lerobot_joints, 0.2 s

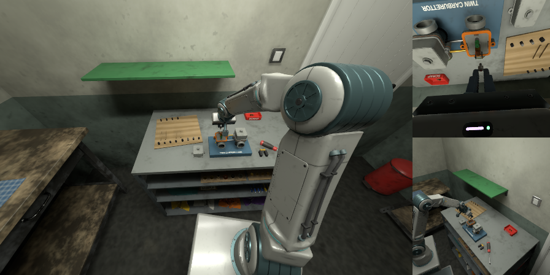R joints 3 17 25 114 -29 22 32, 580 157 177, 49 10 -86, -19 98 1, 10. Torso joints 509. Camera 2 160 672, 69 9 -72, 13 -99 0
{"j1.pos": 2.9, "j2.pos": 17.1, "j3.pos": 24.6, "j4.pos": 114.1, "j5.pos": -28.8, "j6.pos": 22.5, "j7.pos": 31.8, "grip.pos": 9, "t1.pos": 509.4}

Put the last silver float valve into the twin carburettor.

{"j1.pos": 1.8, "j2.pos": 17.8, "j3.pos": 23.0, "j4.pos": 114.9, "j5.pos": -30.5, "j6.pos": 21.4, "j7.pos": 33.6, "grip.pos": 0, "t1.pos": 509.5}
